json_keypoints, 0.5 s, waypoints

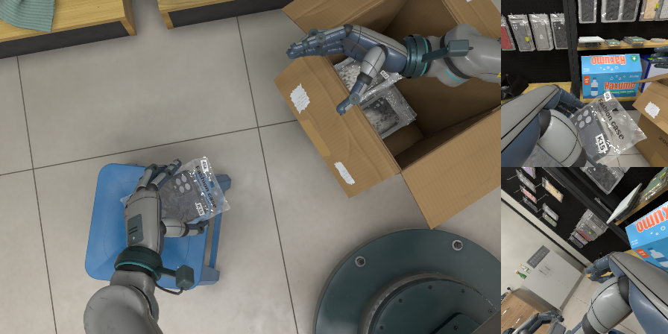R 603 -63 527, 0 100 0, 100 0 -1, 93, tips 15 -10 122, 21 103 119, 4 104 123, -13 106 120, -29 101 99. L 595 204 455, -6 -60 -80, -98 20 -8, 89, tips 15 7 122, 21 -98 121, 4 -96 123, -13 -98 119, -28 -93 103. Camera 510 144 1189, 8 -6 -100, -62 -78 0
{"right": {"points": [603.1, -183.1, 526.4, 546.3, -63.3, 527.3, 659.4, -63.0, 526.4], "thumb": [14.7, -10.2, 122.4], "index": [21.3, 103.2, 119.1], "middle": [4.0, 104.4, 123.3], "ring": [-12.6, 105.5, 119.7], "little": [-28.7, 101.0, 98.7]}, "left": {"points": [602.1, 276.4, 551.0, 541.6, 215.4, 451.0, 648.1, 193.5, 459.4], "thumb": [14.8, 6.9, 122.2], "index": [21.2, -98.1, 120.8], "middle": [3.8, -96.2, 122.7], "ring": [-12.8, -97.9, 119.3], "little": [-28.0, -93.0, 102.8]}}

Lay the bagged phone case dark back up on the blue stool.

{"right": {"points": [603.1, -183.2, 526.3, 546.3, -63.3, 527.2, 659.4, -63.0, 526.3], "thumb": [14.9, -9.3, 122.3], "index": [21.2, 103.4, 119.4], "middle": [4.0, 104.2, 123.3], "ring": [-12.6, 105.0, 119.8], "little": [-28.6, 100.8, 99.2]}, "left": {"points": [599.3, 282.4, 459.2, 550.6, 283.1, 339.9, 638.7, 250.0, 340.8], "thumb": [13.8, -4.4, 123.7], "index": [21.3, -95.1, 122.2], "middle": [4.0, -89.7, 122.9], "ring": [-12.6, -95.2, 119.9], "little": [-28.2, -93.6, 102.3]}}
